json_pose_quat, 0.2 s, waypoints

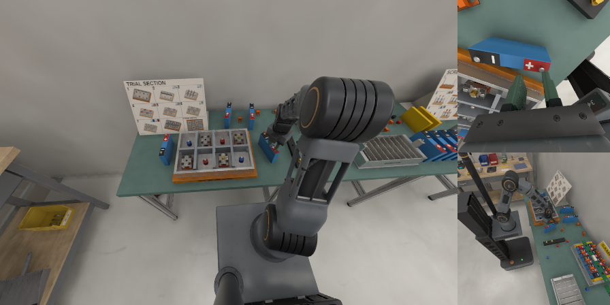R 435 -98 138, 0 -1 -100, -78 -63 0, 30. Base. Head -5 56. Camera 11 160 718, 56 -5 -83, -9 -100 0
{"arm": {"position": [0.435, -0.098, 0.138], "rotation": [0.003, 0.903, -0.430, 0.004], "gripper": 0.030}, "base": [0.000, 0.000, 0.000], "head": [-0.088, 0.972]}

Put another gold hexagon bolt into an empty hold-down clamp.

{"arm": {"position": [0.440, -0.154, 0.138], "rotation": [0.004, 0.956, -0.292, 0.005]}, "head": [-0.089, 0.970]}
